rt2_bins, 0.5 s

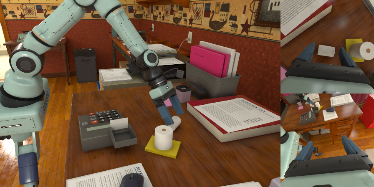R 361 -88 245, 1 82 -57, 100 -2 -1, 94. L 183 670 52, 40 36 -84, 66 -75 0, 80. Camera 760 379 411, -89 25 -39, 27 96 0

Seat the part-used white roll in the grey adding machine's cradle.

0 128 128 128 128 128 128 0 128 128 128 128 128 128 147
